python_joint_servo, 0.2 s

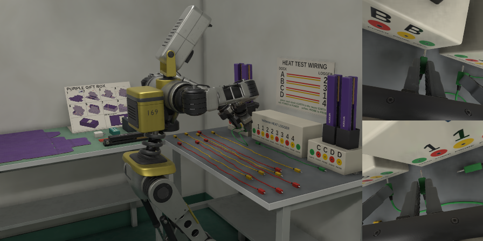R joints 92 -12 -114 60 -107 44 -86, 558 169 873, 50 32 -80, -1 -93 -37, 11. L joints 98 56 -121 92 -88 29 -138, 567 269 863, 51 -31 -80, 2 -93 37, 11. Torso joints 379. Base. Camera -602 -1491 1401, 41 88 -23, 90 -43 -3
right.servo_j([1.608, -0.204, -1.990, 1.054, -1.861, 0.765, -1.507])
right.gripper.move(0.011)
left.servo_j([1.708, 0.984, -2.107, 1.597, -1.537, 0.507, -2.411])
left.gripper.move(0.011)
torso.move(0.379)
base.move(0.000, 0.000, 0.000)

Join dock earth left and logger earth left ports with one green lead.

right.servo_j([1.570, -0.220, -1.985, 0.971, -1.832, 0.736, -1.597])
right.gripper.move(0.000)
left.servo_j([1.694, 0.977, -2.092, 1.573, -1.493, 0.510, -2.473])
left.gripper.move(0.000)
